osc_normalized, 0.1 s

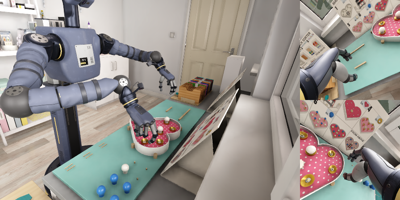R 586 -213 101, 1 0 -100, 99 -17 1, 49, tips 15 15 125, 24 79 125, 6 78 125, -10 40 66, -22 40 59. L 521 245 142, 0 0 -100, -99 16 0, 56, tips 15 -11 124, 24 -82 126, 6 -82 125, -10 -40 66, -22 -39 59. Base. Camera 804 -716 489, -35 85 -39, 92 40 6

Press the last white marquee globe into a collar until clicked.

[-0.022, -0.139, 0.001, 0.000, 0.000, 0.000, -0.02, 0.000, 0.000, 0.000, 0.000, 0.000, 0.000, 0.000, 0.000, 0.000, 0.000, 0.000, 0.000, 0.000, 0.000, 0.000, 0.000, 0.000, 0.000, 0.000, 0.000, 0.000, -0.16, 0.000, 0.000, 0.000, 0.000, 0.000, 0.000, 0.000, 0.000, 0.000, 0.000, 0.000, 0.000, 0.000, 0.000, 0.000, 0.000, 0.000, 0.000]
